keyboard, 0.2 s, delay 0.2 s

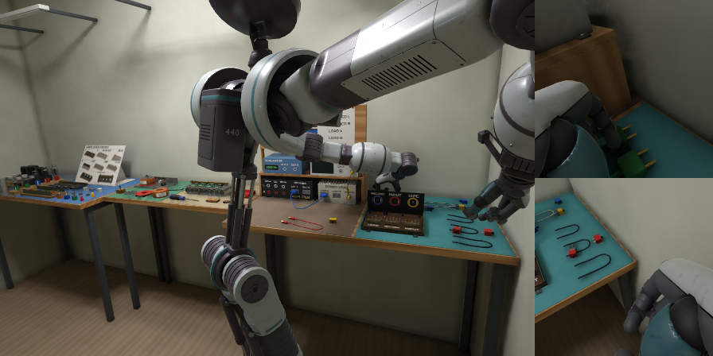R 516 338 775, -43 81 41, 89 31 33, 10, tips 24 37 133, 26 80 135, 9 54 93. L 577 521 1553, 19 94 27, 71 5 -70, 25, tips 24 -27 133, 25 -90 135, 9 -54 93. Base. Camera 1383, -1 24 97, 100 6 0

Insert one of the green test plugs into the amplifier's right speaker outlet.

L> d9 f4 s7
